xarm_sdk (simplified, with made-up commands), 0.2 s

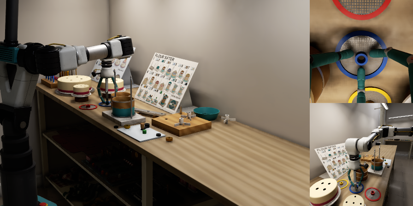R 640 36 16, 0 0 -100, 75 67 0, 33, tips 0 -23 200, 20 12 199, -20 11 199. Base. Camera -1084 -1694 674, 75 60 -26, 63 -78 0
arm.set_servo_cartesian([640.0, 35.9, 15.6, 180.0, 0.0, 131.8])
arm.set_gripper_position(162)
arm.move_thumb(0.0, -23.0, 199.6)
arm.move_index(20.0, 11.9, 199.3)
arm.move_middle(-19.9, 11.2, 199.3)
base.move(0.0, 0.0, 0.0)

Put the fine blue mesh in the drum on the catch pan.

arm.set_servo_cartesian([639.5, 35.3, 13.5, 180.0, 0.0, 131.9])
arm.set_gripper_position(71)
arm.move_thumb(0.0, -15.1, 199.1)
arm.move_index(12.4, 7.4, 199.3)
arm.move_middle(-12.1, 7.0, 199.3)
base.move(-0.1, 0.0, 0.0)
